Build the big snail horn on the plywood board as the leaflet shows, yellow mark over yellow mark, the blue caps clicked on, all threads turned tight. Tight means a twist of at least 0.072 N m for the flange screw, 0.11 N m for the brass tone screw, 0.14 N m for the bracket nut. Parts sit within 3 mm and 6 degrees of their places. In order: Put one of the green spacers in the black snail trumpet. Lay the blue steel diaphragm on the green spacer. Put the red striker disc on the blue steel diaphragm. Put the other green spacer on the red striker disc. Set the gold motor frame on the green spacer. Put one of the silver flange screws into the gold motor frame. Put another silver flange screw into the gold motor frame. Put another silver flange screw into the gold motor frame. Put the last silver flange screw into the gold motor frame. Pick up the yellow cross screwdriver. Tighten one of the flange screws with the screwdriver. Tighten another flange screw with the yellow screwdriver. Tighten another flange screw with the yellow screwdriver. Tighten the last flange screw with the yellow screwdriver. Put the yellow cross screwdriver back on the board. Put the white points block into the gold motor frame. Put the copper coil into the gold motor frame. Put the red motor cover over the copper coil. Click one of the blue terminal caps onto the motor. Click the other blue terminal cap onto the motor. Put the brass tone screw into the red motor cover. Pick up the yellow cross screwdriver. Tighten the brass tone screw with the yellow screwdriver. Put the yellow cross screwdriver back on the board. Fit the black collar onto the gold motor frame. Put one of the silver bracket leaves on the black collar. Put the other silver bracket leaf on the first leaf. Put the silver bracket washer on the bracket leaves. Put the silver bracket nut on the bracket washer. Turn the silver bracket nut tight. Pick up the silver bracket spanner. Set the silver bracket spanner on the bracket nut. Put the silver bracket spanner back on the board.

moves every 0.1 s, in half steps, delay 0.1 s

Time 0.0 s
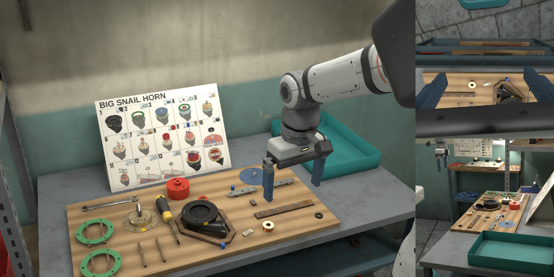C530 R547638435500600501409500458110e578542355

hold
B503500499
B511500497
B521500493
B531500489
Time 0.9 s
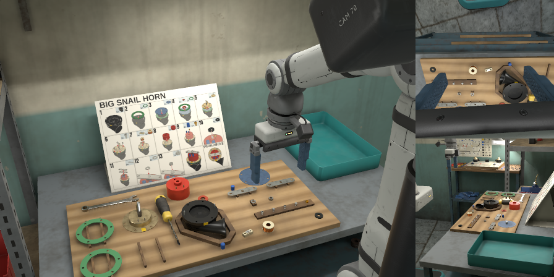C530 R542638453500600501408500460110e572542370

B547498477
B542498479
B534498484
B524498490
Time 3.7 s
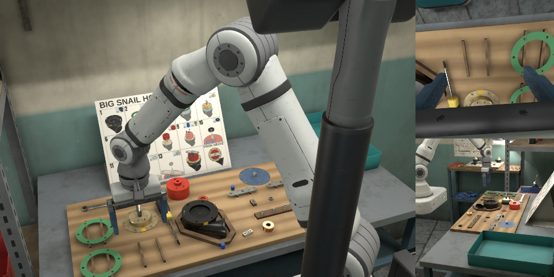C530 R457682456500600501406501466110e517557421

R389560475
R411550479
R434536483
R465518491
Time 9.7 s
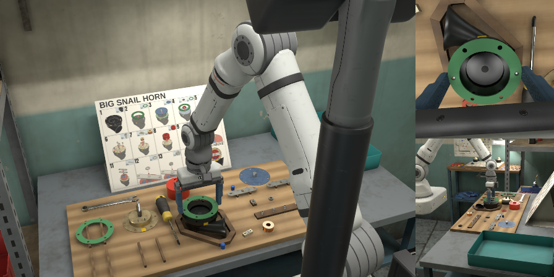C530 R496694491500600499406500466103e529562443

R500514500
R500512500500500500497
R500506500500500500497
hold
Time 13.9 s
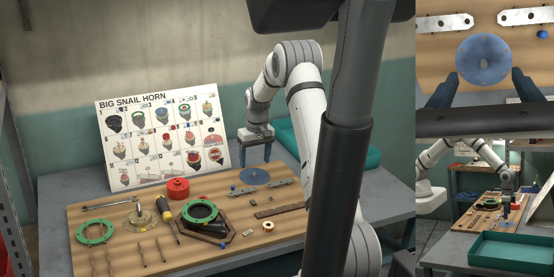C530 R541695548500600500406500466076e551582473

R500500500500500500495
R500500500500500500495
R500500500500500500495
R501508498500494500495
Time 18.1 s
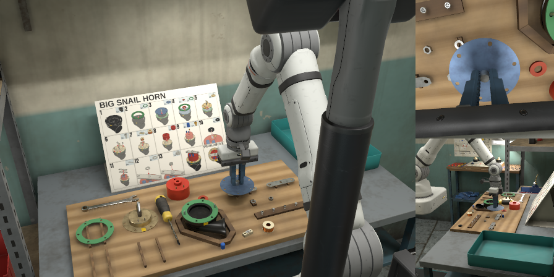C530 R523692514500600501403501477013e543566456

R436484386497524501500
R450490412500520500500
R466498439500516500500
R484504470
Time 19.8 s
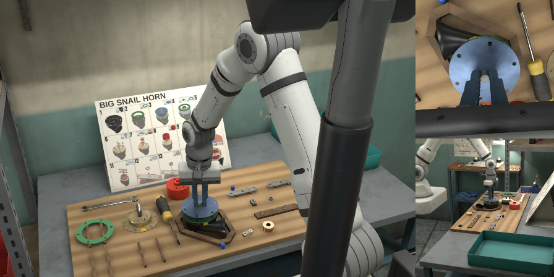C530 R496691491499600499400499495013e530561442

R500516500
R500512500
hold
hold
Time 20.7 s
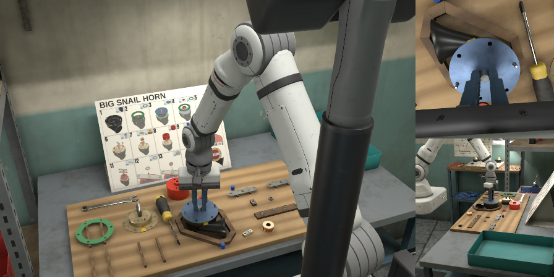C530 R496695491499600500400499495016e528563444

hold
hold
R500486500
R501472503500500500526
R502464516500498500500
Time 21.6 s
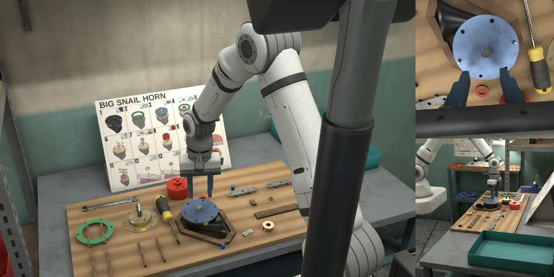C530 R497689500499600499401499490045e530562444

R508532596501484498500
R506534564501488498500
R502536533502492501500
R501524510502494501500
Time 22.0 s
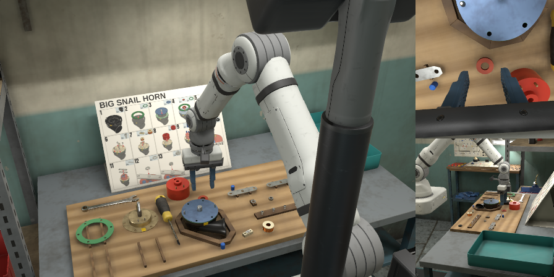C530 R498696517500600499402500480045e529572457

hold
hold
R501500498
hold
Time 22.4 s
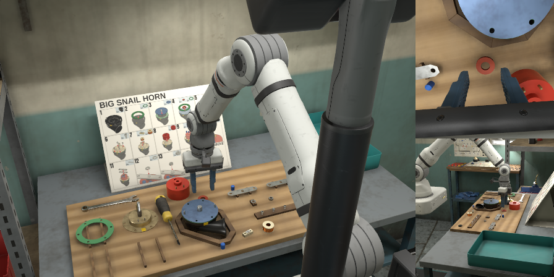C530 R498698517500600500402500478045e529574459

R500508500
R498520499
R498532499
R498536499
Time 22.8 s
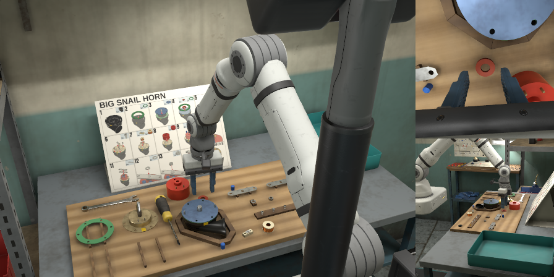C530 R498700517500600500402500478045e528575459

R500532500
R500522500
R500512500
hold
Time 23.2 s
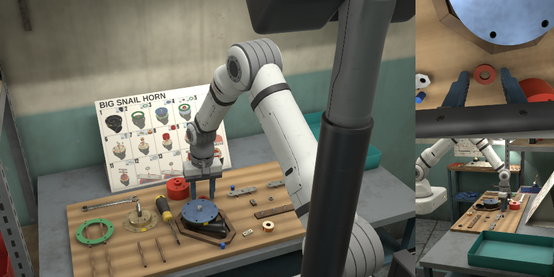C530 R498706517500600500402500478045e527578462

R500500500
R500500500500500500496
hold
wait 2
R501498498500500500496
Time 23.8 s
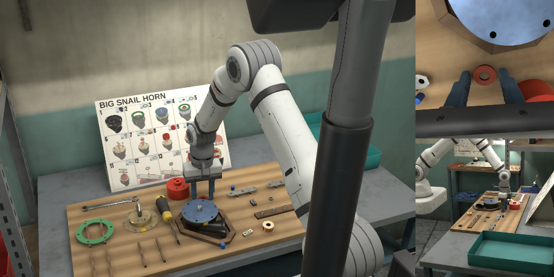C530 R498707517500600500402500478041e526579462

hold
R500500500500500500496
hold
R500500500500500500496
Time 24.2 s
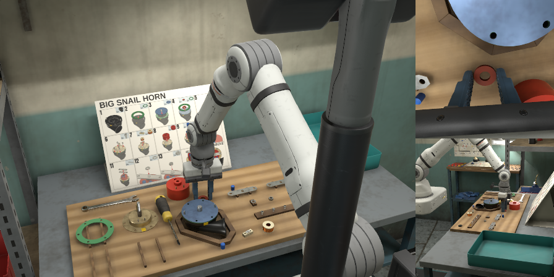C530 R498707517500600500402500478033e526578462

hold
R500498500500500500496
R500500500
hold
hold
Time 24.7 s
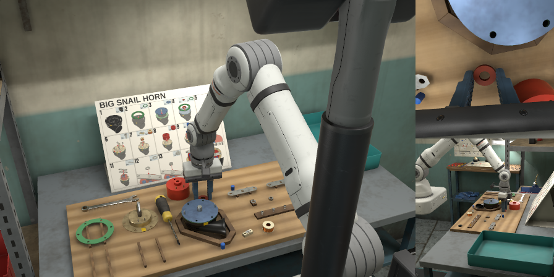C530 R498707517500600500402500478031e526579462

hold
R500488500
R500474500
R501456498
R499444490
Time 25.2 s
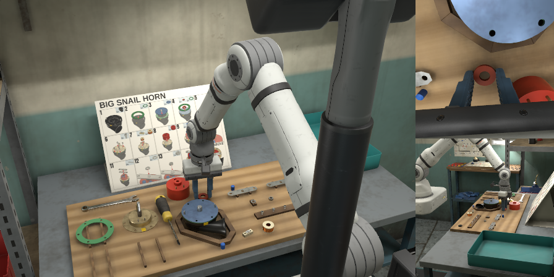C530 R498703517500600500402500478031e527577461

R497438457500496500500
R493442419500490500500
R492454392500486500500
R491468391500486500500
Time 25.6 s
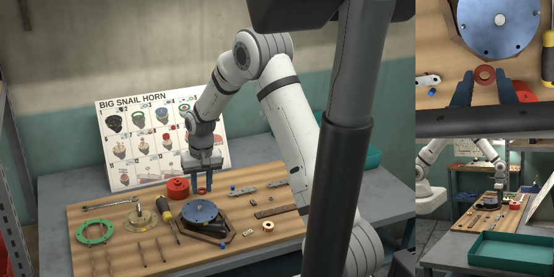C530 R497692507500600500403500474031e529568452

R492488414498488499500
R496500445498492499500
R499504473
hold
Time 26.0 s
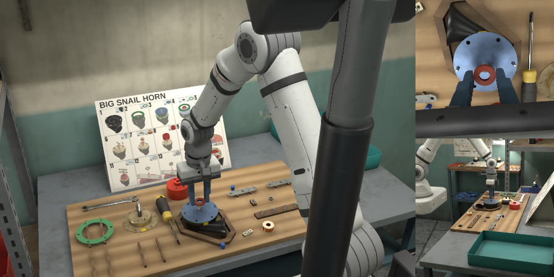C530 R496690491500600500406500467031e530560441

hold
hold
R499508502497500501500
R500516500
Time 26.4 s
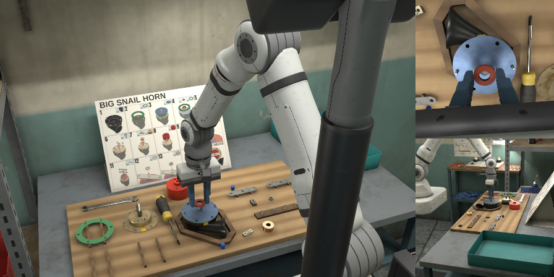C530 R496690491500600500406500467031e530560441

R500520500497500501500
R500518500
R500516500
R500516500
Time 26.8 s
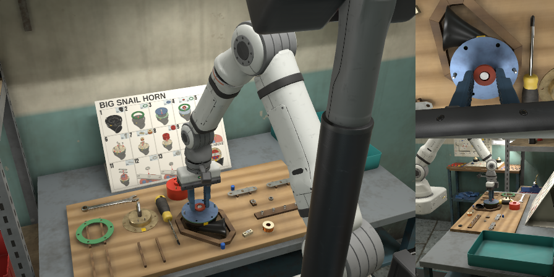C530 R496693491500600498406499467031e529562443

hold
R500504500
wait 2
R500500500500500500510
R500498500500500500506
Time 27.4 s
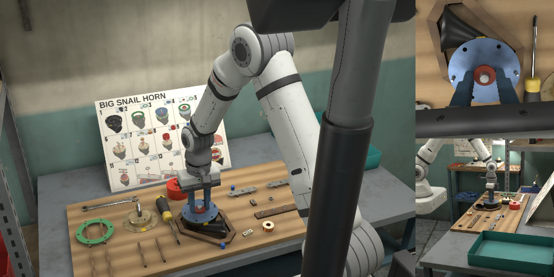C530 R496695491500600498406499467031e528563445

hold
hold
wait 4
R500490500
R498478499
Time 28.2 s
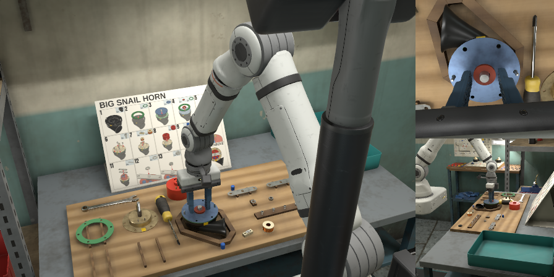C530 R496695491500600498406499467037e528563445

R489460498
R474452495500500500540
R432462491500498500540
R390482485501498498540
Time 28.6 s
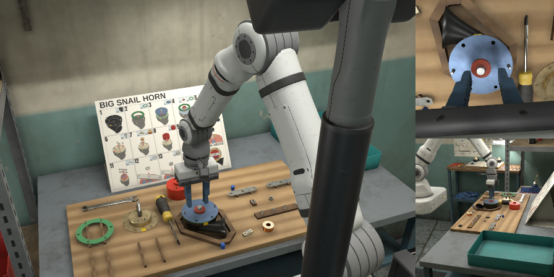C530 R493688491500600498406499467040e529560441

R363498482501500498540
R359502481500500500540
R362500481499500502540
R362500481502500501534
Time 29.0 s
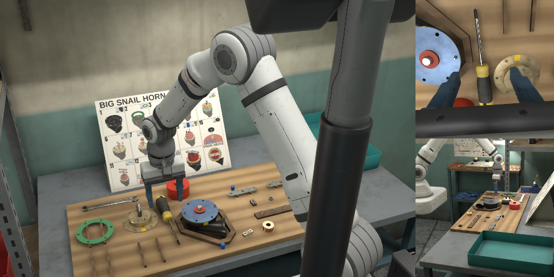C530 R469686487501600499406500467076e517565439

R360502480
R362504481
R366508481
R378518485
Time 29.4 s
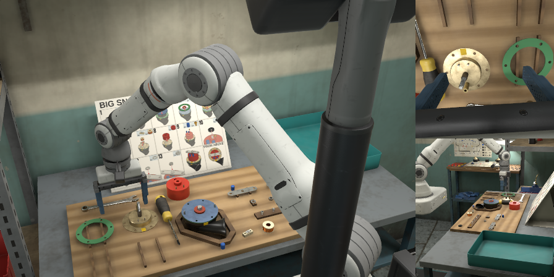C530 R441686483501600500406501467110e502575438

R420536490
R464546496
R494534498
R500512500
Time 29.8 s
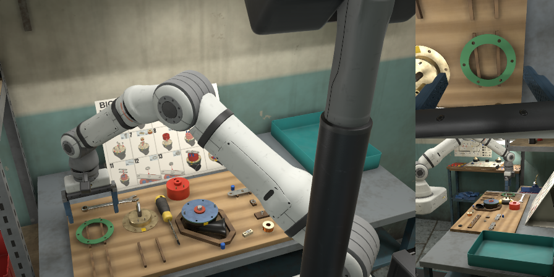C530 R424693481501600500406501467110e491587438

hold
hold
hold
R500500500
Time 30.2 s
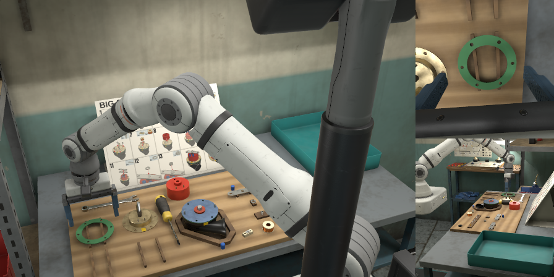C530 R423694481500600500406500467110e491588438

R499510502
R497526501
R494540501
R493544500502500501500
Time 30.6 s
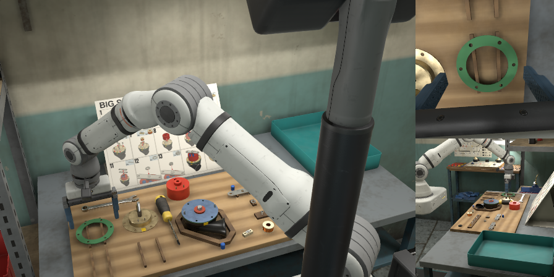C530 R423698481500600500406500467110e490589439

R496538499
R498528499
R500516500
hold
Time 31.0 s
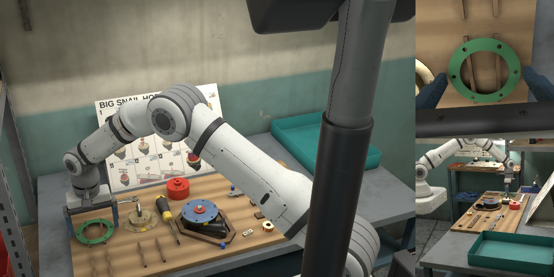C530 R422705481500600500406500467110e488594440

hold
R500498500500500500497
hold
R500500500500500500497
R501500498500500500497
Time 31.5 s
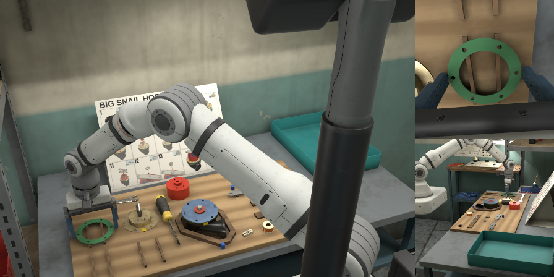C530 R422705481500600500406500467107e488594440

hold
R500498500500500500497
hold
R500500500500500500497
R500500500500500500497
R500500500500500500497
R500500500500500500497
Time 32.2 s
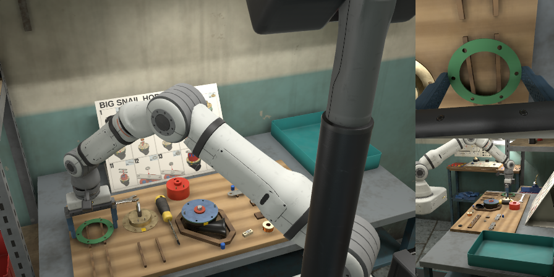C530 R422705481500600500406500467103e487594440

R501500498500500500497
R501500498500500500497
R500500500500500500497
R500494500500500500497
R500484500500500500497
R500466500500500500497
R500448500500500500497
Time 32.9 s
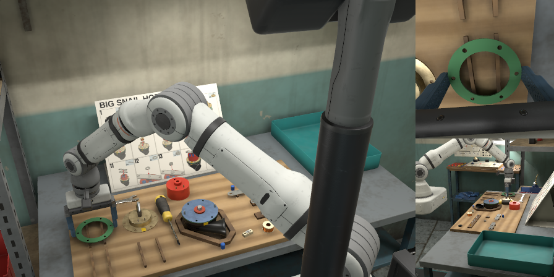C530 R422703481500600500406500467103e488594440

R515436503500500500497
R544430505500500500497
R580444510500500500497
R608470514500500500497
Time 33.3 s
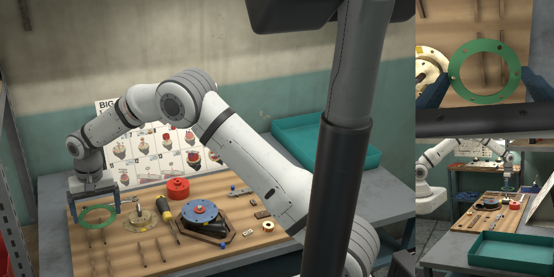C530 R428691482500600500406500467103e493585438

R623492516498500499497
R628498517498500499497
R626498516500500500497
R626498516501502498497
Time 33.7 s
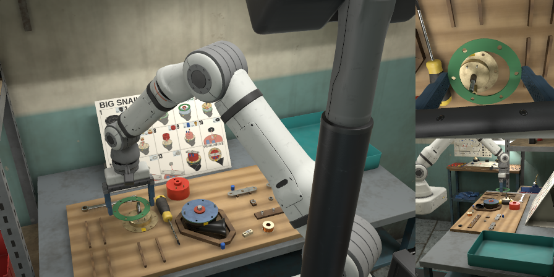C530 R452688485499600500406499467103e506573439

R626498516501502498497
R628498517
R626498516
R620498514
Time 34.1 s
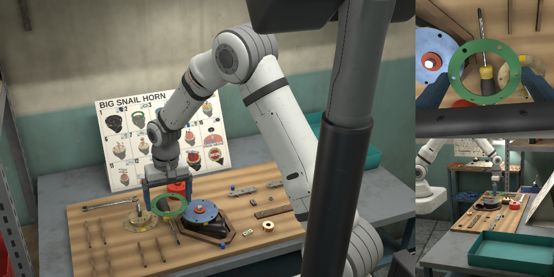C530 R478688489499600500406499467103e520564439

R598506512
R564516509
R533520505
R511512502
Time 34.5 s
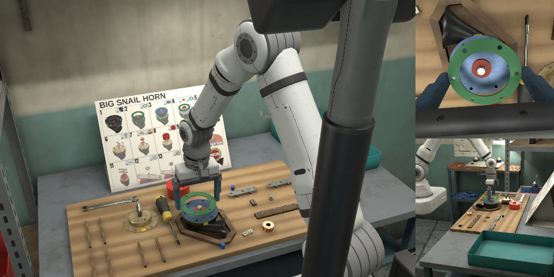C530 R495690491500600500406500467103e529560441

hold
hold
R500508500
R500518500498498499500
